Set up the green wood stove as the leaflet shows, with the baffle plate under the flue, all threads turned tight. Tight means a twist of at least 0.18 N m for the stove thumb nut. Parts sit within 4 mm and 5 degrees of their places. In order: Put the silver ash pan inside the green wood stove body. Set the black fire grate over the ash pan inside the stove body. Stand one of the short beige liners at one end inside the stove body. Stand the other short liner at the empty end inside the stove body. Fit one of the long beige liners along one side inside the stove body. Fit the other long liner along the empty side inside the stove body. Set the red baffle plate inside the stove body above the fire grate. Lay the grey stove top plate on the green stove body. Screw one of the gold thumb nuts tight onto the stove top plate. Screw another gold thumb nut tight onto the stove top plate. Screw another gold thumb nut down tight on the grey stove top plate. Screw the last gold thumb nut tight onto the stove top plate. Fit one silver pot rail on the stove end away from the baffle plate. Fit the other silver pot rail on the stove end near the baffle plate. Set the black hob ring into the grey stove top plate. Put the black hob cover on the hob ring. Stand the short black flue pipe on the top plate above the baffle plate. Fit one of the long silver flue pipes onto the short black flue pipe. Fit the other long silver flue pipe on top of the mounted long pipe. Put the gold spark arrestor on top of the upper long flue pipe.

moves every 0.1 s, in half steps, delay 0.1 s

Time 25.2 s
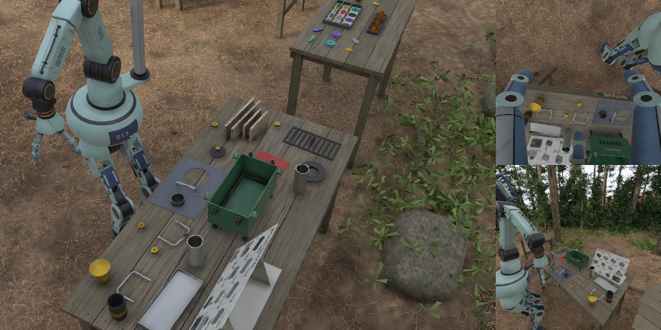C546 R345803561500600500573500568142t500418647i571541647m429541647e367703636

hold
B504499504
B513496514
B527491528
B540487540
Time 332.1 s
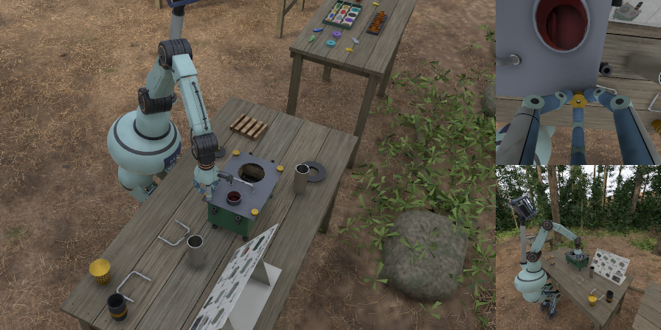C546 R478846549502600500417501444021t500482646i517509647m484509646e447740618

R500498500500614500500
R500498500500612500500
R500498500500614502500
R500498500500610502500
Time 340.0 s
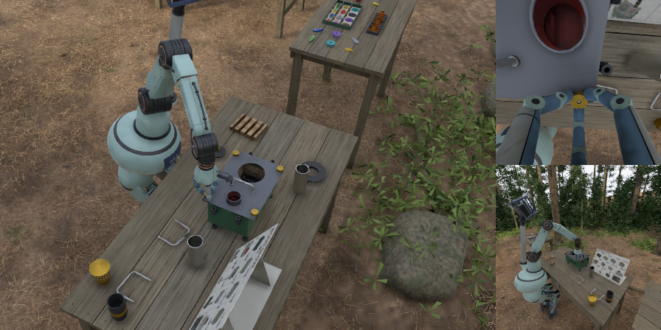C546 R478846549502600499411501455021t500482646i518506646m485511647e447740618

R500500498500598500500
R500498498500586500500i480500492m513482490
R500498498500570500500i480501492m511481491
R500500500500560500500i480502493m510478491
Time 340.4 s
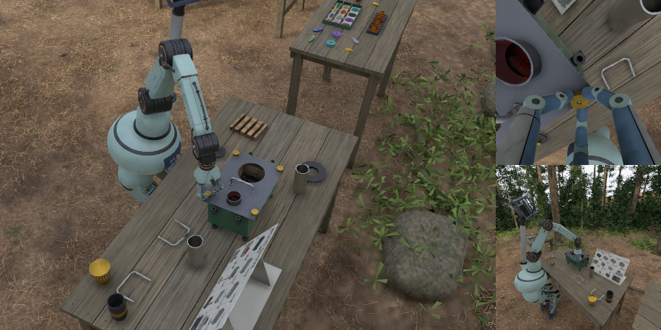C546 R478846549501600499401501514021t500483646i518504646m488515646e447740618

R500498502500546502500i481504493m509476490
R500498502500532502500
R502500502500518500500i481506493m508475490
hold
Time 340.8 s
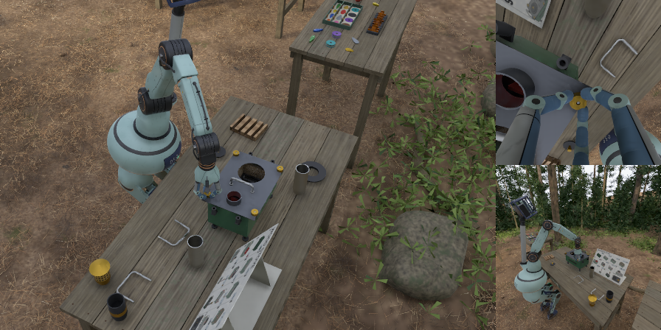C546 R478846548500600498412501547020t500483646i516503645m488516646e448740618

hold
Rt501510495i487501495m509483492
R502498502t500503499i495501499m503494498
Rt500499500i501501500m499500500
Rt500497500i502502500m496501500
Rt500495500i503503500m494501500
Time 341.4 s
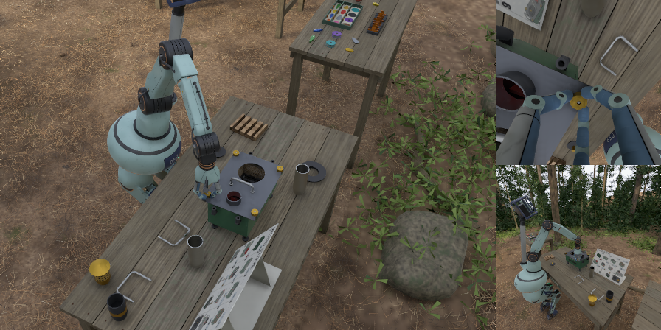C546 R478846548500600498413501549023t500481647i519503646m488518646e448740618

Rt500493500i504507500m492500500
Rt500495500i505508500m492497500
Ri502508500m495496500
R498500500500496500500i500504500m497496500
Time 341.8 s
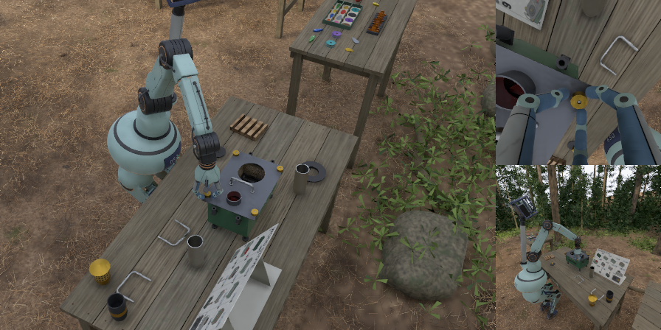C546 R478846549500600498413501550035t500475646i523511646m479515646e448740619

R498500500500478500500
R500500500500456500500
R500502500500430500500
R500502500500414500500i500500501
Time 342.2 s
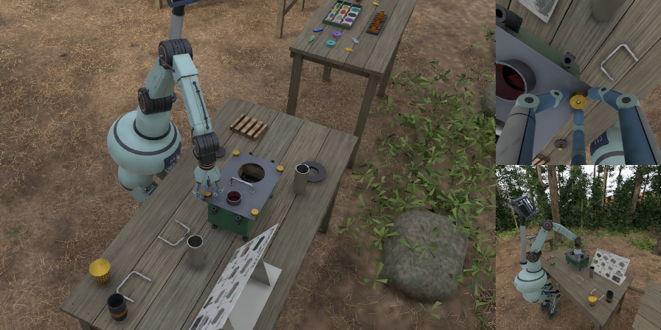C546 R478846549501600498404501528035t500475646i522513646m478513646e447740619

R500500502500420500500
R500500502500440500500
R500500500500468500500
hold
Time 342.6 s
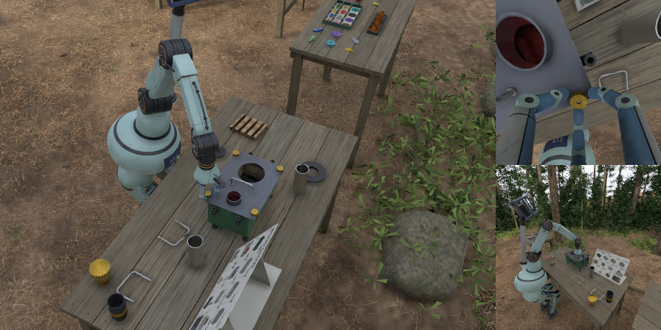C546 R478846549501600499403501477035t500475646i523513647m478513646e447740619

hold
hold
Rt500505500i495497500m504497500
hold
Ri495497500
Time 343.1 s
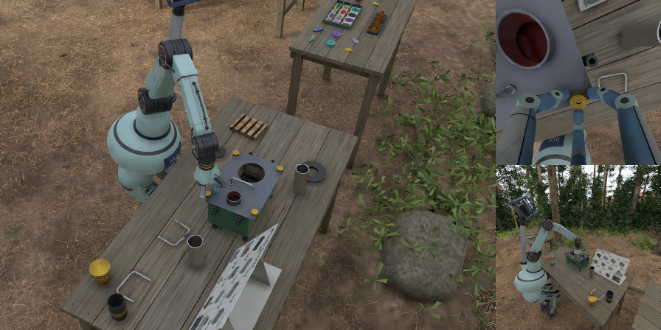C546 R478846549501600499403501475031t500477646i521512647m479512647e447740619

Rt500505500i495497499m504498500
Rt500505500i495497499m504498500
Rt500499500i499500500m502499500
Rt500504498i493496497m506496497
Rt500509495i487493493m512493493
hold
Rm511494495
Rm511495495
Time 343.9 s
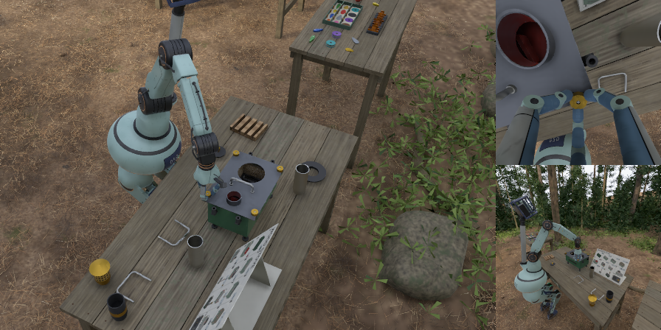C546 R478846549501600499403501475022t500481646i516509646m483509646e447740618

hold
R500500500500504500500
R500500500500514500500
R500498500500526500500
R500498500500538500500
R500498500500540500500
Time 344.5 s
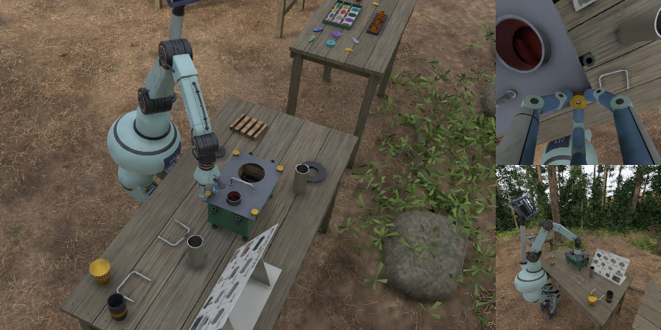C546 R478846549501600499401501489022t500482646i517508646m484511646e447740618

R500498500500532500500m509492495
R500498500500520500500t500509496i485496493m510489494
Rt500510496i483496492m510488493
Rt500512495i481496491m511486492
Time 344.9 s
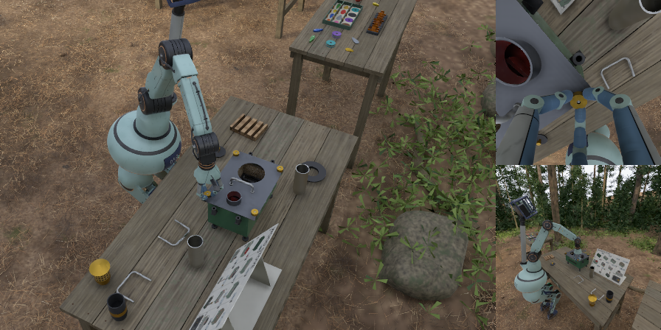C546 R478846549501600499400501509021t500482646i518506646m486512646e447740619

hold
Rt500511495
Ri480497491m511485492
hold
hold
Ri480498491m510484492
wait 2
R500498500500510500500
R500498500500518500500
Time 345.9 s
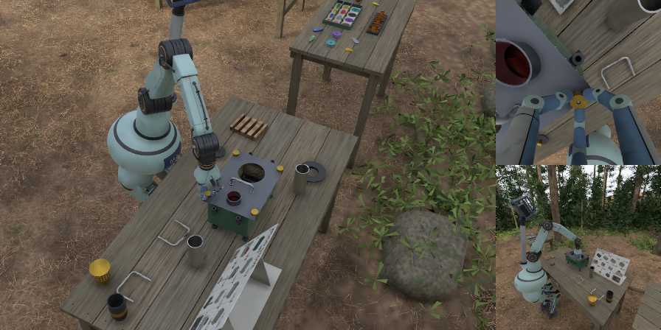C546 R478846549501600499400501509021t500482646i517507646m485511646e447740619

R500498500500528500500i480499491m510483492
R500498500500534500500
R500498500500530500500
R500498500500522500500i479500491m509481491
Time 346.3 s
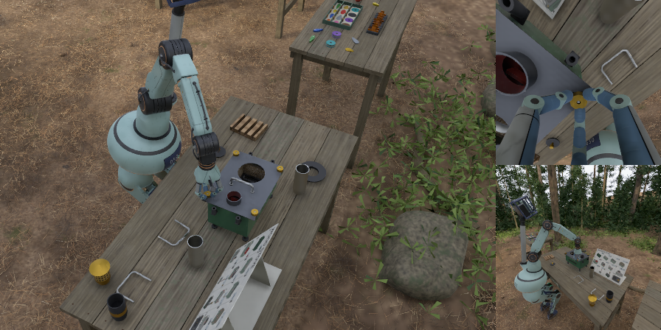C546 R478846549501600499404501527021t500482646i517507646m485512646e447740619

R500498502500514500500
Rt501511495i480502492m509480491
R502498502
hold
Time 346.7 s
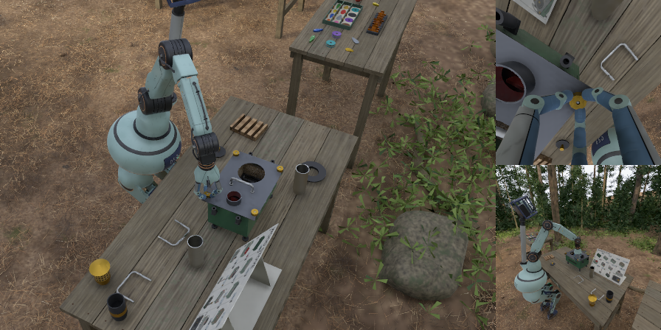C546 R478846548501600499407501536021t500482646i516506646m484513646e447740618

Rt501509496i486498494m510487493
Rt500503499i495501498m503495498
Rt500499500i501501500m499500500
Rt500497500i502502500m496501500
Rt500495500i503503500m494501500
Rt500489500i509508500m489503500
Rt500491500i509510500m492502500
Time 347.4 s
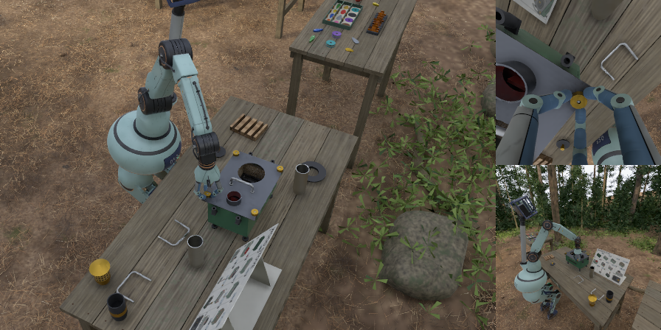C546 R478846549501600499407501537027t500479646i520507646m482514646e447740619

Ri506507500m495500500
Rt500498500i502503500m498499500
Ri499500500
hold
hold
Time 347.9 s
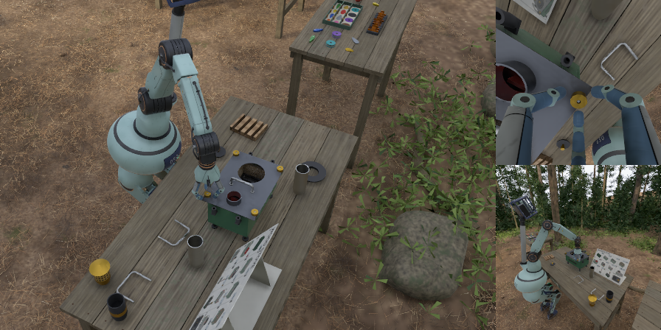C546 R478846549501600499407501537044t500470646i526515646m474515646e447740619

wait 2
R500496500
R500486500
R500474500
R500458500
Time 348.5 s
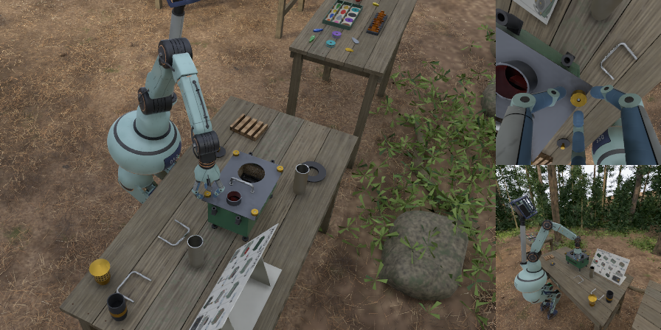C546 R478844549501600499407501537044t500470646i526515646m474515646e447740619

R500448500
R500452500
R500462500
R500476500
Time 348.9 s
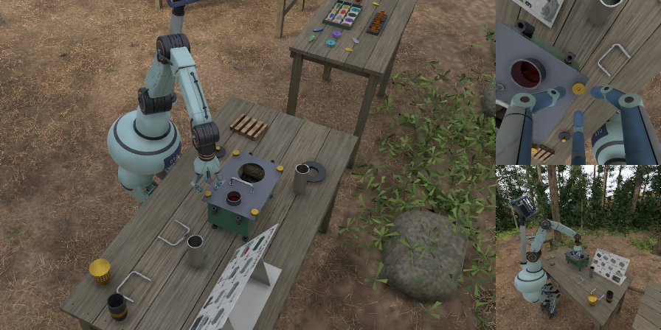C546 R478834549501600498407501537044t500470646i526515646m474515646e445738623

R500486498
R500492500
R500498500
hold
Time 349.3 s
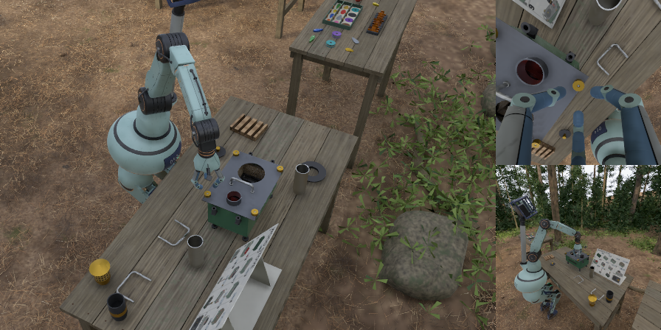C546 R478831549501600499407501537044t500470646i526515646m474515646e445737624

hold
hold
hold
R500502500
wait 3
Rt500497501i502501501m498501501
Rt500485504i513508504m487507504
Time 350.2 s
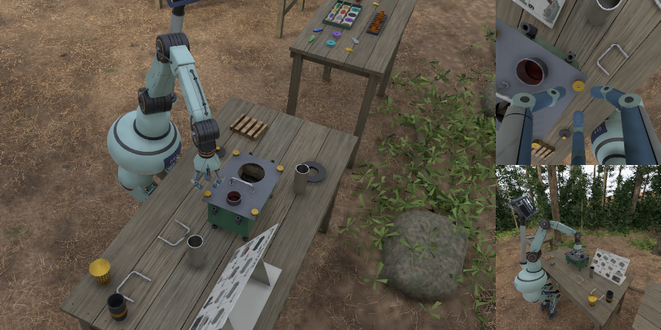C546 R478831549501600499407501537044t500470646i526515646m474515646e445737623

Rt500471505i529517504m471517504
Rt500457500i539523500m463521500
Rt500463497i534520496m466520496
hold
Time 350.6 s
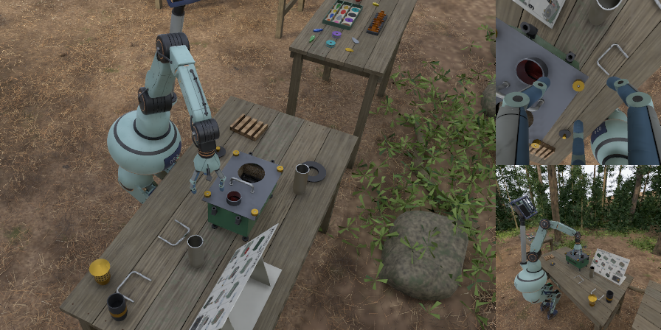C546 R478831549501600499407501537126t500429649i562536650m439535650e445737623

Rt500489497i509505497
hold
hold
hold
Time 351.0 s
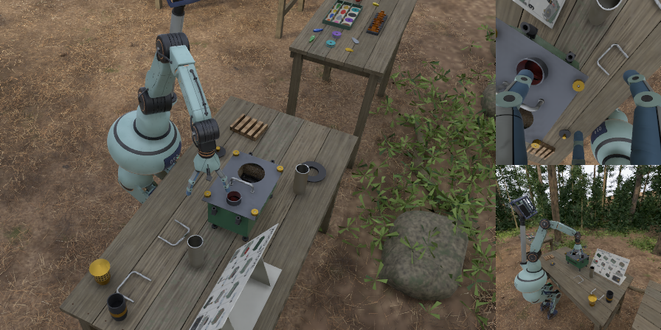C546 R478831549501600499407501537142t500418647i570541647m429541647e445737623

hold
R484512489500504500500t500513500i490494500m510494500
R464526475500506500500
R444540460500510500500t500512500i490494500m510494500
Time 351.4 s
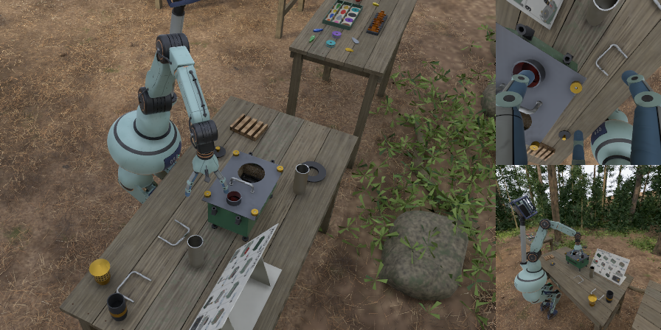C546 R476833547501600499408501538136t500424647i566538647m434538647e445738623

R430550449500512500500t500507500i491495500m509495500
R428562449502514500500t500506500i491494500m510494500
R433570452500514500500t500505500i491495500m510494500
R446584460500512502500t500505500i491495500m509494500
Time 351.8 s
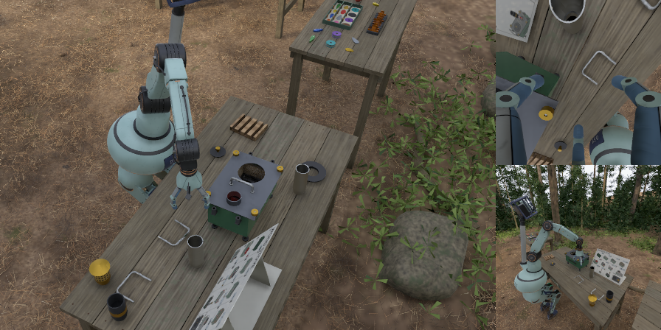C546 R461845537501600500412501547110t500435647i554531647m446531647e443741613

R460596473500512502500t500506500i490495500m510494500
R474606483500512500500t500508500i490494500m510494500
R486600489500510500500t500509500i490494500m510494499
R492580497t500509500i490494495m510494494
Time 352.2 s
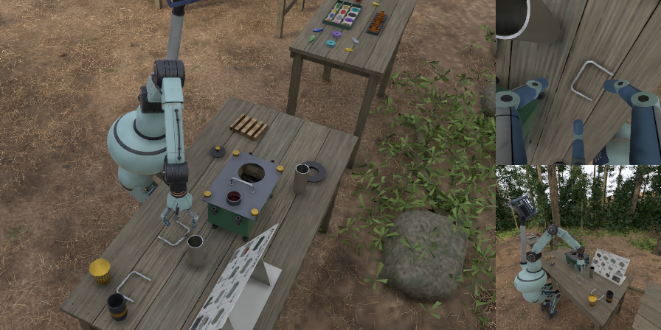C546 R453868531500600501417500555085t500444647i542524647m459524647e444752598

R498556500t500508500i490494491m511494490
R500530500t500508499i489494486m511494487
R500518500t500511495i490494490m510495491
Rt500512491i491495494m509495495
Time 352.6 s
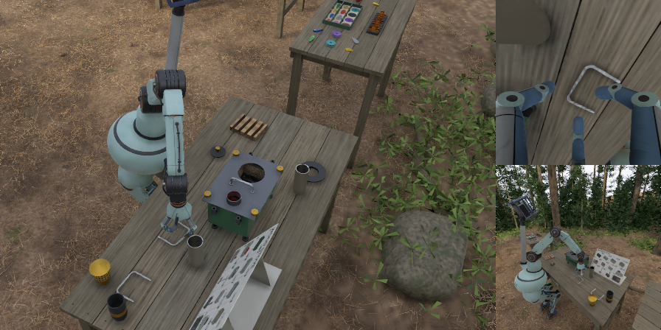C546 R453877531500600500417500556060t500453646i530517636m471517636e444756594

Rt500512489i492495498m508496498
Rt500513490i495497499m505497499
Ri496498500
Rt500507497i498499500
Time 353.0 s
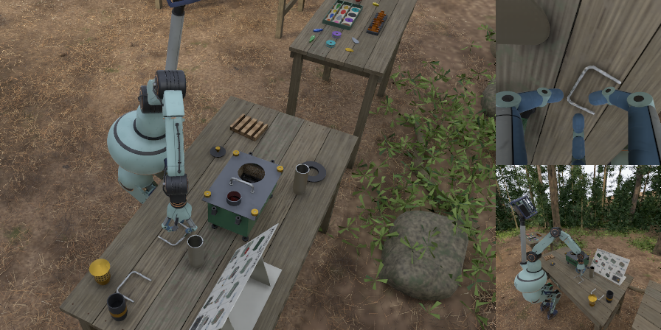C546 R453877530500600500417500556037t500469634i521512633m479512633e445756594

Rt500505499
Rt500502501
Rt500495502i496498498m504498498
R500504500t500502500i500500499m501499500
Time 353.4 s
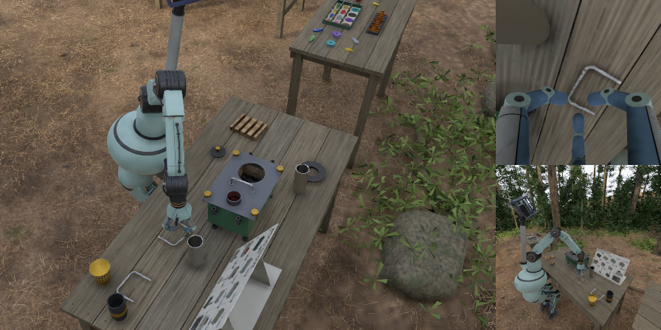C546 R453877530500600500417500556032t500475633i520512633m480512632e445756594

R500516500i501500500
R500528500500502500500i502501501
R500540500
R500546500
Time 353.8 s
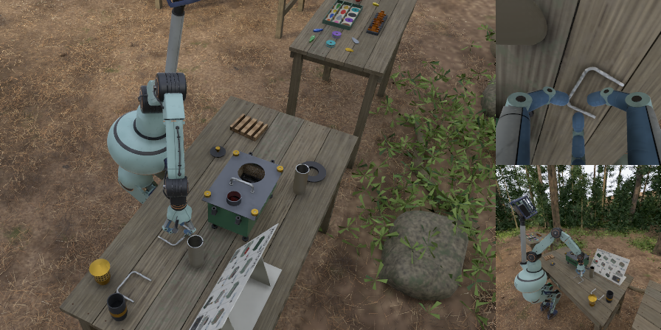C546 R453881530500600500417500556030t500476633i520511632m481511632e445757592

R500546500
R500542500
R500534500
R502526500
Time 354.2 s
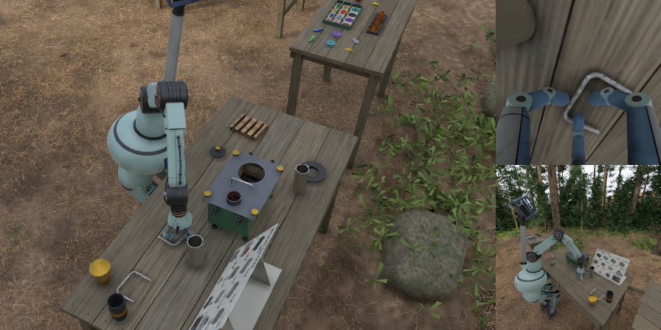C546 R453891530500600500417500556030t500477633i520511633m481511632e446763588

R500518500
R500512500
hold
hold
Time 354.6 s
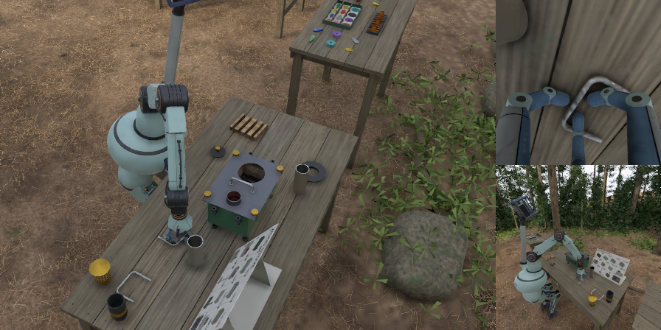C546 R453894530500600500417500556030t500477632i520512632m481511632e447765586

Rt500505500i496498500m504498500
hold
hold
Rt500503500i496498500m504498500
Rt500503500i496498500m504498500
